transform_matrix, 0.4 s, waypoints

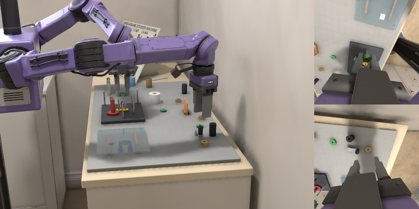R 636 -391 128, 0 0 -100, 17 -99 0, 46. L 418 -134 134, 0 0 -100, -100 6 0, 24. Base. Camera 230 -1585 574, 20 93 -32, 98 -22 -2
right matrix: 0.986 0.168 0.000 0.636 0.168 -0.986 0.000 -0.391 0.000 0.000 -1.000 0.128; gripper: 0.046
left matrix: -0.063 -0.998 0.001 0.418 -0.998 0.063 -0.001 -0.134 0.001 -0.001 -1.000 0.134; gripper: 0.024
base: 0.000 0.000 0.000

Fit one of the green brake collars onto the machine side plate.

right matrix: 0.984 0.177 -0.003 0.637 0.177 -0.984 0.004 -0.390 -0.002 -0.004 -1.000 0.128
left matrix: -0.098 -0.995 0.001 0.464 -0.995 0.098 -0.001 -0.085 0.001 -0.001 -1.000 0.099; gripper: 0.015
